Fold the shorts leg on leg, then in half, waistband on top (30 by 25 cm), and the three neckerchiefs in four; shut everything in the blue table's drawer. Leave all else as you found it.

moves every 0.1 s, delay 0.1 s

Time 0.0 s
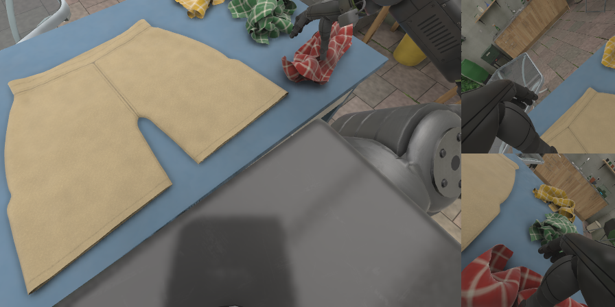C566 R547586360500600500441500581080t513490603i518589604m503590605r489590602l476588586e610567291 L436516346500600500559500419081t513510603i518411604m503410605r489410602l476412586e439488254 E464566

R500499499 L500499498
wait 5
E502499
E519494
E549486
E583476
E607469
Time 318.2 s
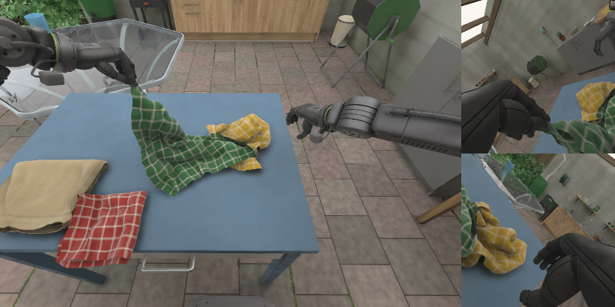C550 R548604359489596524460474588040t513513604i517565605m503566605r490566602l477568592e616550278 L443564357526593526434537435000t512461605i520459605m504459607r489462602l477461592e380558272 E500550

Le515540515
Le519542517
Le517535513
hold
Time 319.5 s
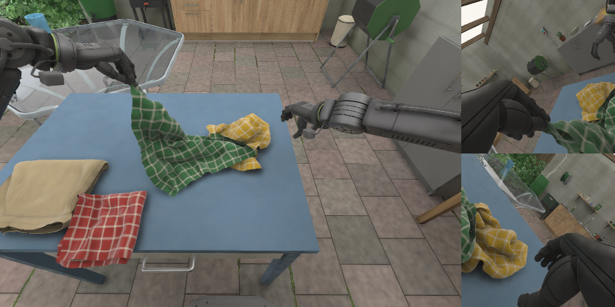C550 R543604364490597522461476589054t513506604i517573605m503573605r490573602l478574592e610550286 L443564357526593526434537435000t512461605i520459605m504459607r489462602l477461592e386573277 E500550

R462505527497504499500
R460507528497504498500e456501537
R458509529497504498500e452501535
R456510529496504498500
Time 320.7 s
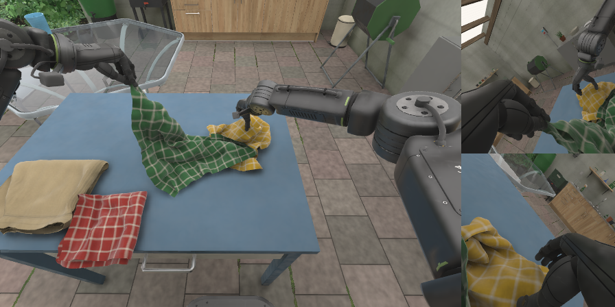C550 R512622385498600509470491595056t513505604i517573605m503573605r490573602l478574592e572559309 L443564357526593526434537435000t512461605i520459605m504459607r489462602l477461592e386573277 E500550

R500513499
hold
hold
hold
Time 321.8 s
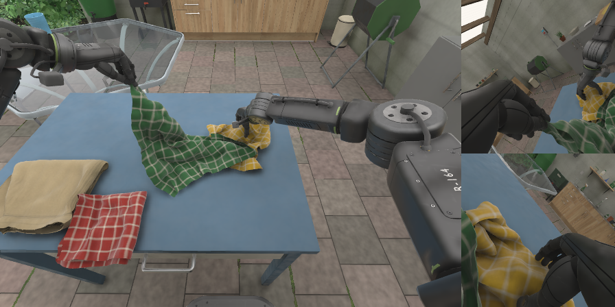C550 R512627385498600509470491595056t513505604i517573605m503573605r490573602l478574592e571560309 L443564357527593526434537435000t512461605i520459605m504459607r489462602l477461592e386573277 E500550

hold
Rt500506500i500494500m500495500r500495500l499497500
Rl499497500
Rt500506500i500495500m500495500r500495500l499498499
Rt500505500i500495500m500495500r500495500
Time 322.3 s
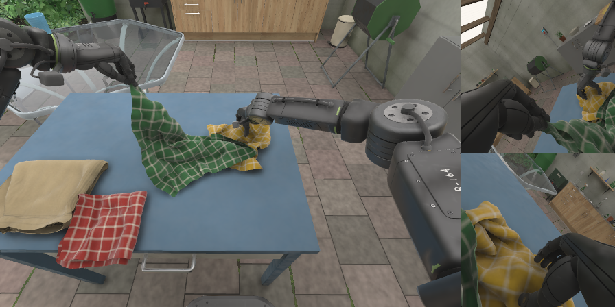C550 R512627385498600509470491595045t513510604i517568605m503569605r490569602l477570593e571560309 L443564357527593526434537435000t512461605i520459605m504459607r489462602l477461592e386573277 E500550

Rt500504500i500495500m500495500r500495500
Rt500504500i500495500m500495500r500495500l500497499
Rt500504500i500496500m500495500r500495500l500494500
Rt500504500i500496500m500495500r500495500l500494500
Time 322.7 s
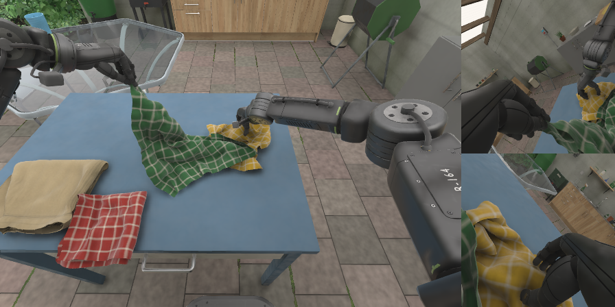C550 R512627385498600509470491595034t513515604i517562605m503562605r490562602l477567591e571560309 L443564357527593526434537435000t512461605i520459605m504459607r489462602l477461592e386573277 E500550

Rt500504500i500496500m500495500r500495500l500494500
Rt500504500i500496500m500495500r500495500l500494500
Rt500504500i500496500m500495500r500495500l500494500
Rt500504500i500496500m500495500r500495500l500495500
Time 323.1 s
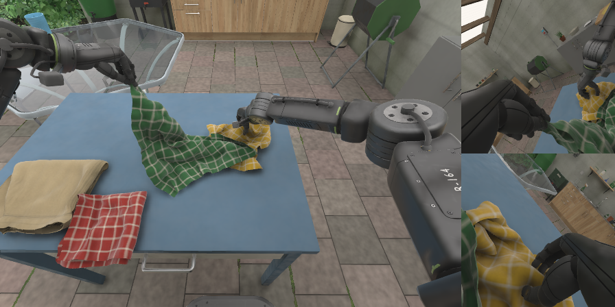C550 R512627385498600509470491595024t513519604i517557605m503556605r490556602l476559591e571560309 L443564357527593526434537435000t512461605i520459605m504459607r489462602l477461592e386573277 E500550

Rt500504500i500496500m500495500r500495500l500495500
Rt500504500i500496500m500495500r500495500l500495500
Rt500504500i500496500m500495500r500495500l500495500
Rt500505500i500496500m500495500r500495500l501495500
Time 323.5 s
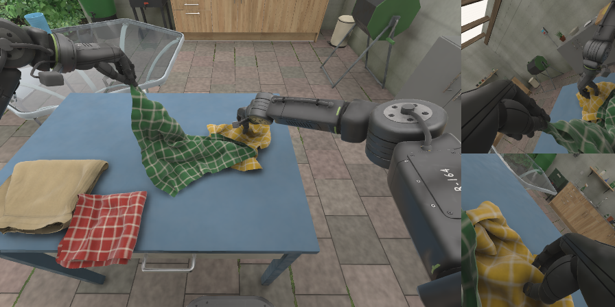C550 R512627385498600509470491595014t513524605i517552605m503550605r490550602l476553592e571560309 L443564357527593526434537435000t512461605i520459605m504459607r489462602l477461592e386573277 E500550

Rt500505500i500495500m500495500r500495500l501495500
Rt500505500i500495500m500494500r500495500l500495500
Rt500505500i500495500m500494500r500495500l500495500
Rt500505500i500495500m500494500r500495500l500495500
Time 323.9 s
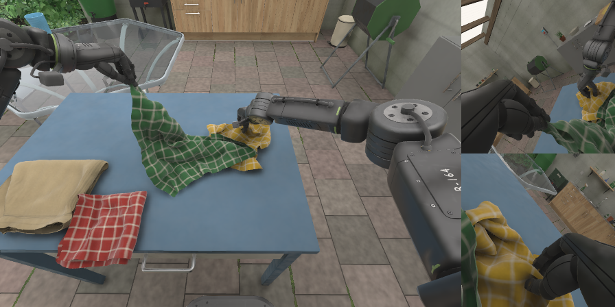C550 R512627385498600509470491595003t513529605i517546606m503543606r490544602l477546592e571560309 L443564357527593526434537435000t512461605i520459605m504459607r489462602l477461592e386573277 E500550

Rt500506500i500494500m500494500r500495500l500495500
Rt500506500i500494499l500495500
Rt500508499i500493498
Rt500509497m501497498
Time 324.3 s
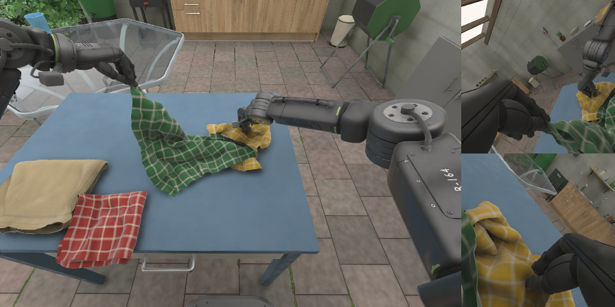C550 R512627385498600509470491595000t513530606i518543606m502540607r490539603l476541592e571560309 L443564357527593526434537435000t512461605i520459605m504459607r489462602l477461592e386573277 E500550

Rt501515495i499492497m501495497
Rt502521492i499490496m501494496
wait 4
Ri497490496
hold
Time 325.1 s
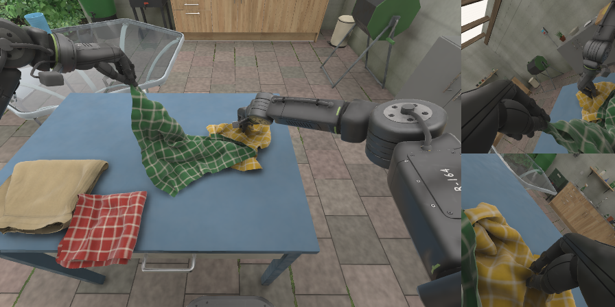C550 R512627385498600509470491595000t512532605i519542606m502539606r490539602l477540592e571560309 L443564357527593526434537435000t512461605i520459605m504459607r489462602l477461592e386573277 E500550

hold
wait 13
L505498496501502499500
L510496493503504497500
L514495491505505495500
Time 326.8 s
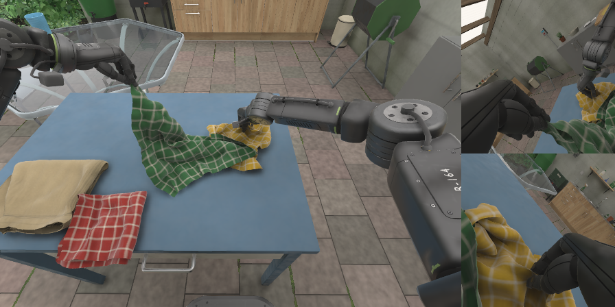C550 R512627385498600509470491595000t511532605i517542605m502539606r490539602l477540592e571560309 L444564356528592527434539436000t512461605i520459605m504459607r489462602l477461592e386573276 E500550

L516494490506506494500
L517493490506507494500
L518492490507507494500
L518492490507508493500
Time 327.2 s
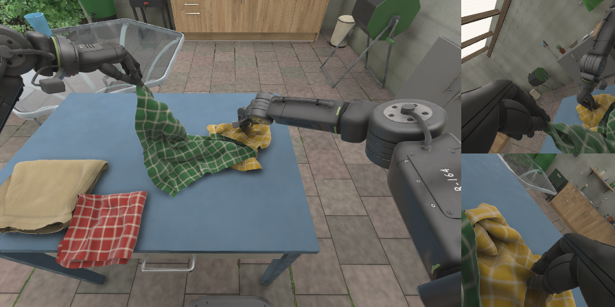C550 R512627385498600509470491595000t511532605i517542605m502539606r490539602l477540592e571560309 L450562354536588531432547444000t512461605i520459605m504459607r489462602l477461592e386576275 E500550

L518491490508508492500
L517490491508509492500
L516489491509510491500
L514488493510510491500
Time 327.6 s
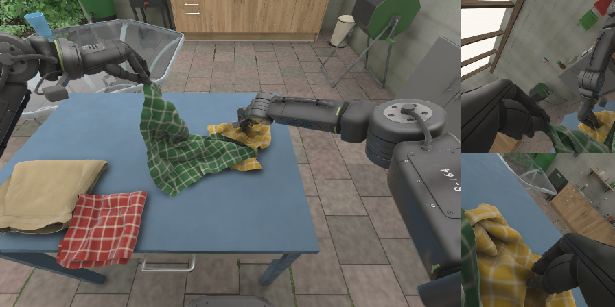C550 R512627385498600509470491595000t511532605i517542605m502539606r490539602l477540592e571560309 L455559351547581534432558456000t512462605i520459605m504459607r489462602l477461592e387579275 E500550

L512487494510510490500
L508486496510510490500
L505485497510508489500
L502482499510504487500
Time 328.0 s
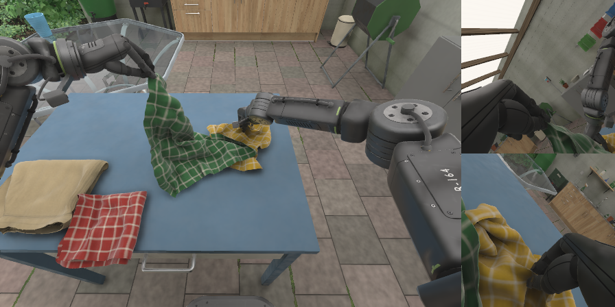C550 R512627385498600509470491595000t511532605i517542605m502539606r490539602l477540592e571560309 L459554350560571537435570470000t512462605i519460605m504459607r489462602l477461592e390584276 E500550

L501479501511499484500
L500477503511496482500
L499477505511495481500
L498482507509493482500
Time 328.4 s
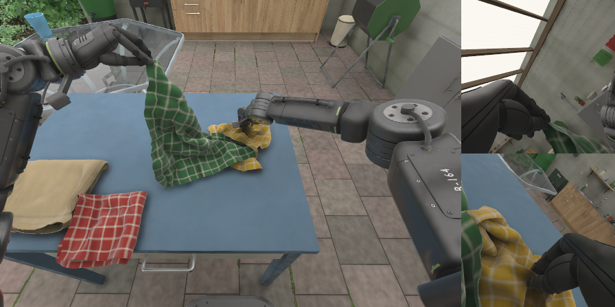C550 R512627385498600509470491595000t511532605i517542605m502539606r490539602l477540592e571560309 L459546351571553546451584479000t512462605i519460605m504459607r489462602l477461592e393590275 E500550

L497489509507492484500
L495497513504489488500
L491502516500486491500e503509495
L486508519497484494500e498504493
